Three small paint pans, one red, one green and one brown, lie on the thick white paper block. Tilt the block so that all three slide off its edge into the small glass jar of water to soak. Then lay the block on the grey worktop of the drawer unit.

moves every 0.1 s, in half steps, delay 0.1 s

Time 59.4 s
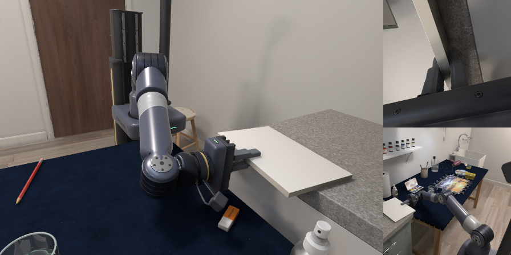C524 R544570363591500541500600500013e473533414

R500498500
hold
R496498500
R487498498
R476500491498500504500
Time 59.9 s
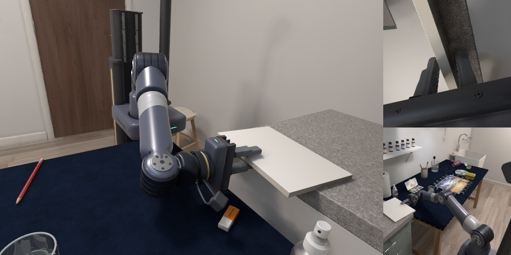C524 R544570363591501541499600500027e473533414

R462500484495500508500
R456494482495500510500
R463486485493500516500
R480480494491500520500
R500474504491500520500
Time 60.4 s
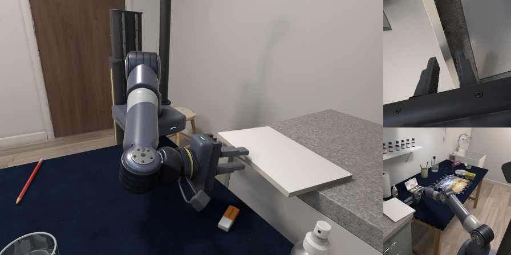C524 R534568359591512541489599495027e468530414

R519478512493500516500
R534488517
R541494521498498504500
R545498524
R548498525
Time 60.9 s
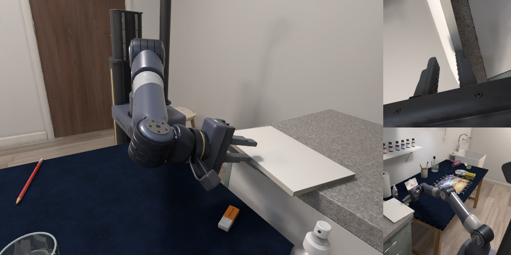C524 R541565363589523540479597491027e472523418

R548498525
R545498524
R544498522
R538500519
R527500514
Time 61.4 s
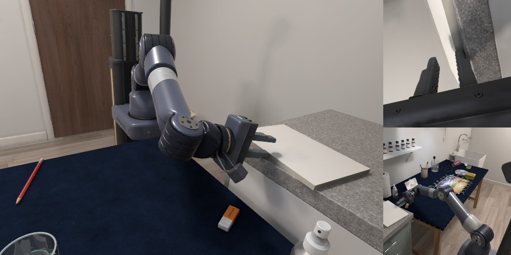C524 R554565368588523541479597491027e478521420

R515498509
hold
hold
hold
R492494498
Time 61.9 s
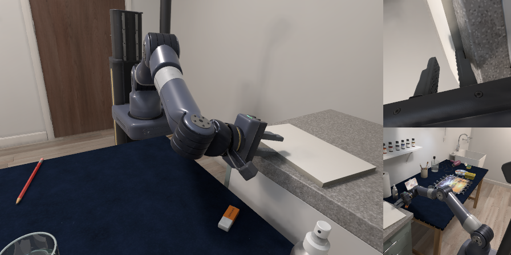C524 R557565370588523541479597491027e480520421

R484486493500502500515
R472472489498502501500
R463460485498500504540
R456450482497498507536
R455446481495500510540
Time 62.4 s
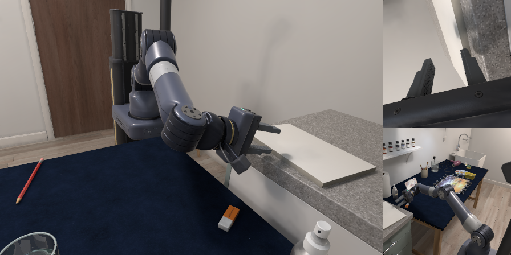C524 R552559367588524540478597490045e476518421

R459446483495500510540
R464450487496500509540
R473466491497500507537
R483478496498500504500
R492490498
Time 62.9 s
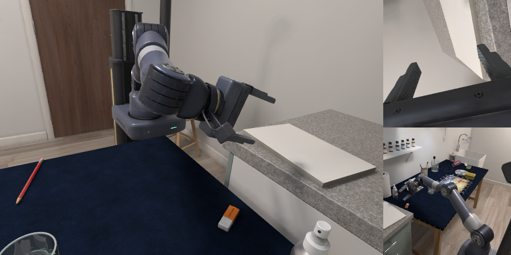C524 R541547363586533539470594486090e472515421

hold
hold
hold
hold
hold
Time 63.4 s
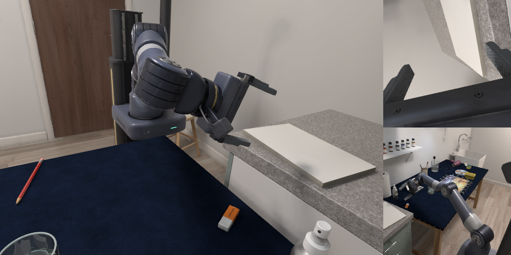C524 R541546362586534539469594486109e471515421

hold
hold
hold
hold
hold
